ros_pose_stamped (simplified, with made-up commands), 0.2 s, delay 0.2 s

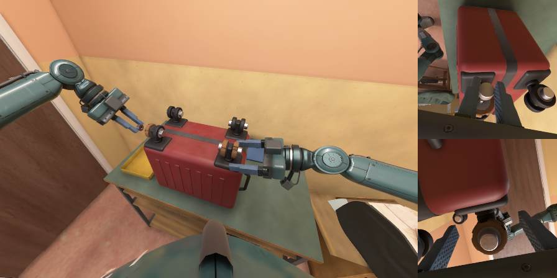R 397 -71 291, 29 92 -25, -95 30 -1, 88. L 502 267 310, 8 -57 -82, 91 -29 29, 21. Base. Head 2 41. Camera 114 3 591, 76 3 -65, 3 -100 0
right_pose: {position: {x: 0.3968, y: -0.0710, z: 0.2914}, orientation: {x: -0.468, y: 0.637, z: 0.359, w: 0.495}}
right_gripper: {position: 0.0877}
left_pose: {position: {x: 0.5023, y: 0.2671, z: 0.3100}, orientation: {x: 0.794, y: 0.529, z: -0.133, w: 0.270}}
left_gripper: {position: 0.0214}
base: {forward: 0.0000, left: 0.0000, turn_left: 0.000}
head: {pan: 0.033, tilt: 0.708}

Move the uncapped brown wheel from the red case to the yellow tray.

right_pose: {position: {x: 0.4051, y: -0.0493, z: 0.3579}, orientation: {x: -0.480, y: 0.651, z: 0.341, w: 0.479}}
left_pose: {position: {x: 0.5068, y: 0.2843, z: 0.3121}, orientation: {x: 0.793, y: 0.529, z: -0.133, w: 0.270}}
left_gripper: {position: 0.0004}
base: {forward: 0.0000, left: 0.0001, turn_left: 0.000}
